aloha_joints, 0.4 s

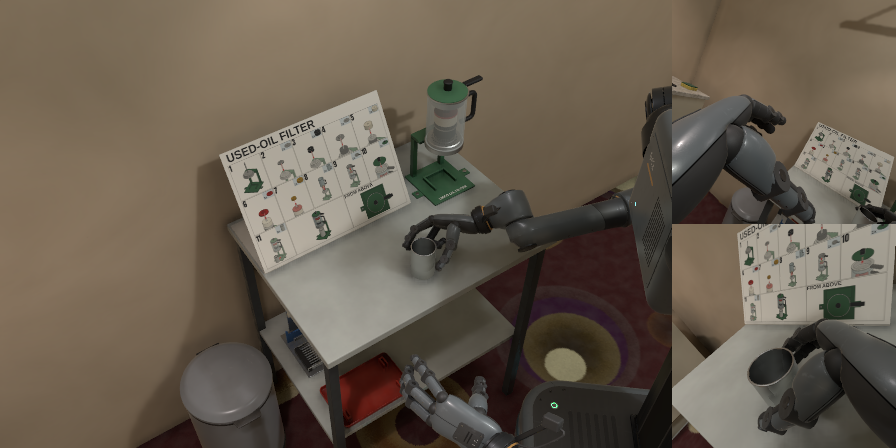R joints -19 19 -24 114 -15 -28 95, 516 -149 786, 50 66 -56, 80 -60 1, 76, tips 17 1 124, 28 92 124, 6 93 124, -13 40 67. L joints -31 59 7 112 -19 37 132, 455 295 991, 23 -92 -31, -92 -10 -38, 96, tips 17 13 122, 29 -106 123, 6 -107 125, -18 -107 121. Torso joints 614. Base. Camera 478 924 1978, 15 -69 -71, -99 -16 -6
[-0.542, 1.027, 0.121, 1.957, -0.328, 0.652, 2.307, 1.00, 0.017, 0.013, 0.122, 0.029, -0.106, 0.123, 0.006, -0.107, 0.125, -0.018, -0.107, 0.121, -0.338, 0.325, -0.420, 1.998, -0.264, -0.489, 1.654, 0.79, 0.017, 0.001, 0.124, 0.028, 0.092, 0.124, 0.006, 0.093, 0.124, -0.013, 0.040, 0.067, 0.614, 0.000, 0.000, 0.000]

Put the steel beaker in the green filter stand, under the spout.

[-0.542, 1.027, 0.121, 1.957, -0.329, 0.653, 2.307, 1.00, 0.017, 0.013, 0.122, 0.029, -0.106, 0.124, 0.006, -0.107, 0.125, -0.018, -0.107, 0.121, -0.340, 0.323, -0.420, 1.997, -0.266, -0.488, 1.654, 0.71, 0.017, 0.006, 0.124, 0.027, 0.085, 0.124, 0.006, 0.087, 0.124, -0.013, 0.040, 0.066, 0.614, 0.000, 0.000, 0.000]
